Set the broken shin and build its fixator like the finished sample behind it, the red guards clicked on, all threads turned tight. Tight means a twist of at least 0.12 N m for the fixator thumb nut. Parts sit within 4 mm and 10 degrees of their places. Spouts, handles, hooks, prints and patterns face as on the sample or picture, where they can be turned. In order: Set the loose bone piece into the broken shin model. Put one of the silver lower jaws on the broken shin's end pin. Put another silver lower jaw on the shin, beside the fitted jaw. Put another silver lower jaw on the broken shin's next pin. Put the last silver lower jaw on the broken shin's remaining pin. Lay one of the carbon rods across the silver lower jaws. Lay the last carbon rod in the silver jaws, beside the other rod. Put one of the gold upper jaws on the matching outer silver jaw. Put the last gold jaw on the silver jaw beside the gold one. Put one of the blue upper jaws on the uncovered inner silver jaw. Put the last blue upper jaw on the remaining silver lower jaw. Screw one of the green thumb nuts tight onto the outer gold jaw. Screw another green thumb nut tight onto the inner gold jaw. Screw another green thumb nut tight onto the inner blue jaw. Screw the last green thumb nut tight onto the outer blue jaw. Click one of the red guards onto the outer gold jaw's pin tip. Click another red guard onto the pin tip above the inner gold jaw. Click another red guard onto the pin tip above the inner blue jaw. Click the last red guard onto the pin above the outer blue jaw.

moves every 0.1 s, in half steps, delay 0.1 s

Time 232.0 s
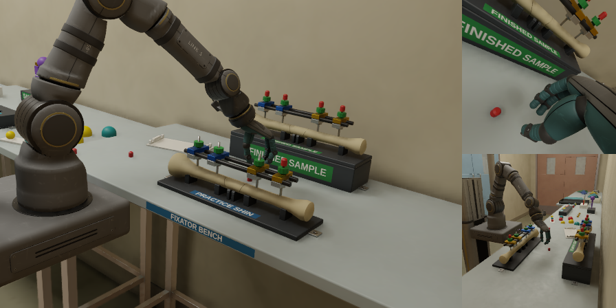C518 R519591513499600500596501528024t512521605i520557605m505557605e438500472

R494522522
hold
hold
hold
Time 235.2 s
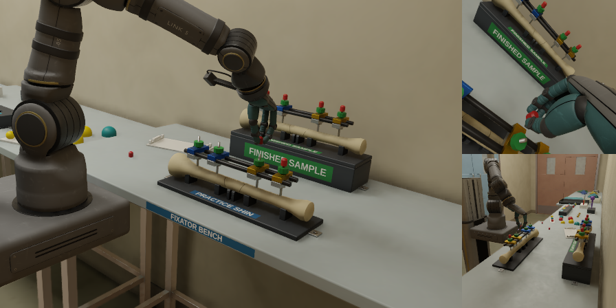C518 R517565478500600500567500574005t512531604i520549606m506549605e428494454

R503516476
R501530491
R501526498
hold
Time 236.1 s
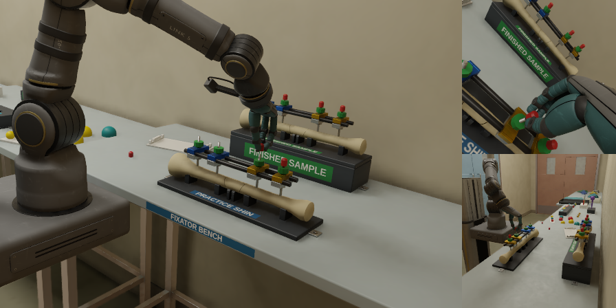C518 R518569473500600500562500578005t512531604i520549606m506549605e430495452

R501502498512500500500
R501500498508500498500
R500500500
R499504502
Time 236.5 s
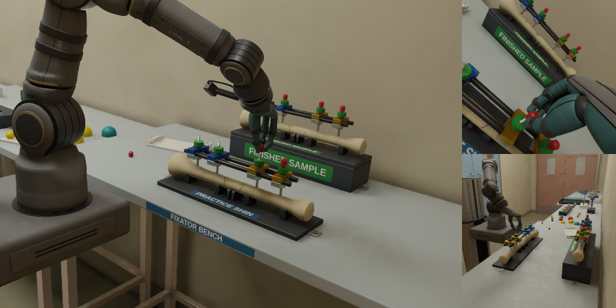C518 R518569473501600507562494578005t512531604i520549606m506549605e431495451

R501510503
R501514503
R502514501
R500514500
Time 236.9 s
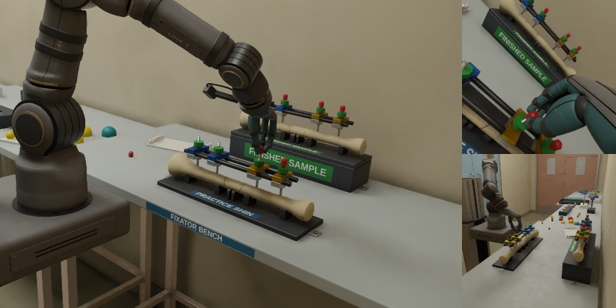C518 R517570473501600507562494578005t512531604i520549606m506549605e431495451

R500512500
hold
hold
hold
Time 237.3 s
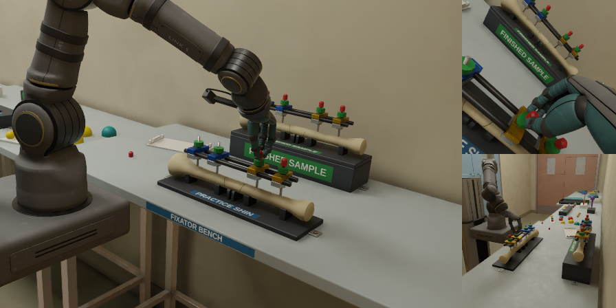C518 R517572473501600507562494578005t512531604i520548606m506549605e432495451

R502502501t500505499i500497499m500497499
Rt500501500i500499500m500499500
Rt500499500i500501500m500501500
Rt500499500i499502500m500502500
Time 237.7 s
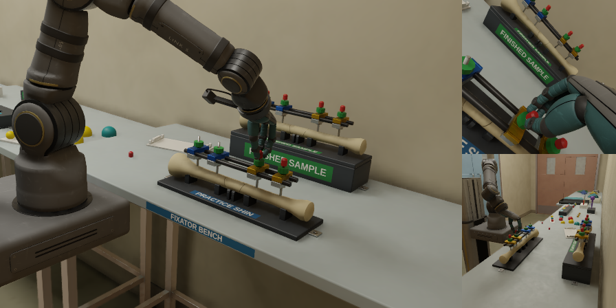C518 R517572473501600507562494578006t512530605i521549606m506549605e432495451

Rt500498500i499502500m500503500
R502498501t500497500i500503500m500503500
R502490501497500501500t500494500i500507499m500506500
R502482504493500500500i500505499m500504500
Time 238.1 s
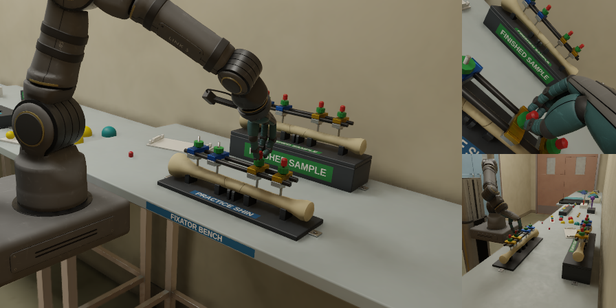C518 R517573473501600507562494578011t512528605i520552606m506552605e432495451

R505474508489500503500
R509472512487500502500i500501500
R515480518i500499500
R517494522
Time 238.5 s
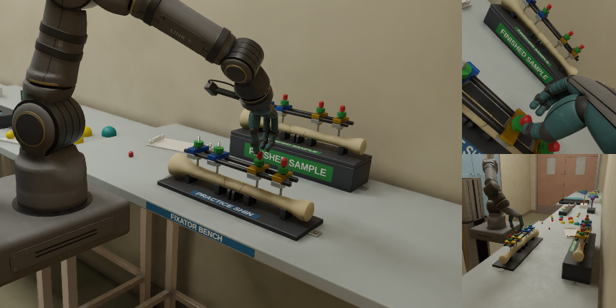C518 R518569474500600502562499578020t512523605i520556605m506556605e431495452

R514506515
R508514510
R503516502
R502518501
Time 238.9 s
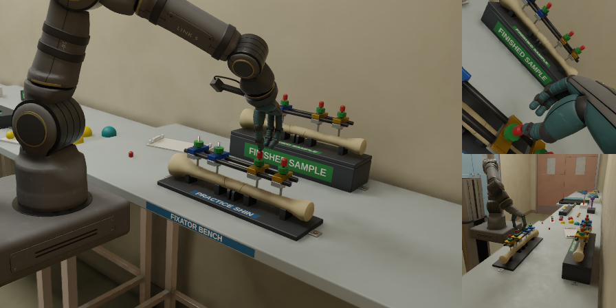C518 R520569477500600500562500578020t512523605i520555605m506556605e433496452

R502524501
R502528501
hold
hold
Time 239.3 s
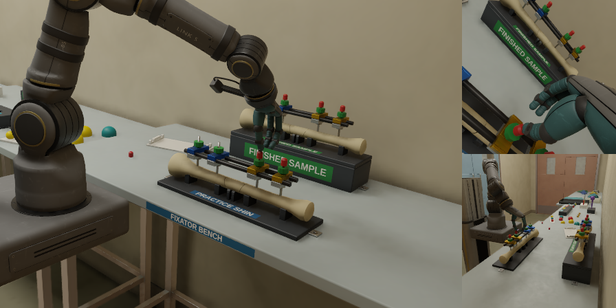C518 R520569476500600500562500578020t512523604i520555605m506556605e433496452

Rt501499500
hold
hold
R502510504t501499501
R500494504t501497502i500502500m500502500
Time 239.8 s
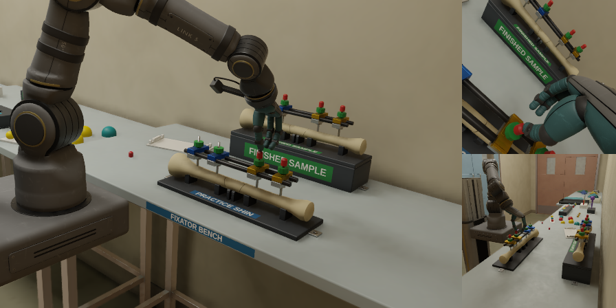C518 R520569476500600499562501578020t513524603i520555605m506556605e433496452

R490468513
R474444524501500498500t501497501
R447444545t500499500
R426462568t499501500
